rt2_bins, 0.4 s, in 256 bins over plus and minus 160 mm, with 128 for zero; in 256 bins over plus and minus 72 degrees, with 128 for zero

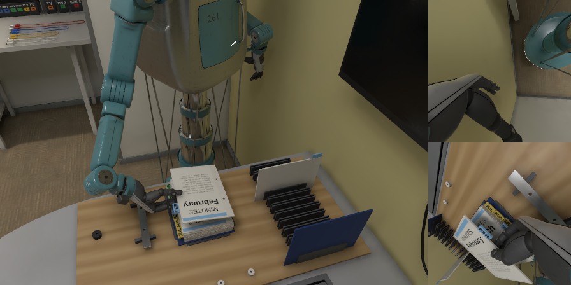R 273 -380 852, 56 83 2, 5 -1 -100, 0, tips 15 38 124, 21 53 125, 4 53 125. L 15 319 887, -80 14 -59, -60 -29 74, 96, tips 15 12 123, 21 -106 124, 4 -106 125. Base. Camera 729 -795 1592, -47 59 -66, 77 63 2

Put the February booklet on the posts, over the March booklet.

0 128 127 126 126 129 133 255 128 128 128 128 128 128 128 128 128 128 128 128 128 128 128 0 128 128 128 128 128 128 128 128 128 128 128 128
